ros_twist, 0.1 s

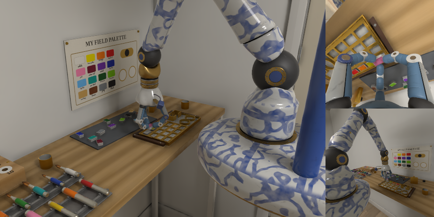R 443 9 39, 1 -1 -100, 89 45 1, 18, tips 0 -18 133, 14 8 132, -14 10 134. Base. Camera -77 761 474, 49 -79 -37, -85 -53 1

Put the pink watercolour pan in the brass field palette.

twist: {linear: {x: -0.020, y: 0.007, z: -0.006}, angular: {x: 0.07, y: -0.04, z: 0.12}}
gripper: {position: 0.003}
thumb: {thumb_x: 0.000, thumb_y: 0.000, thumb_z: 0.000}
index: {index_x: 0.000, index_y: 0.000, index_z: 0.000}
middle: {middle_x: -0.006, middle_y: -0.015, middle_z: -0.003}
cmd_vel: {linear: {x: 0.000, y: 0.000}, angular: {z: 0.00}}
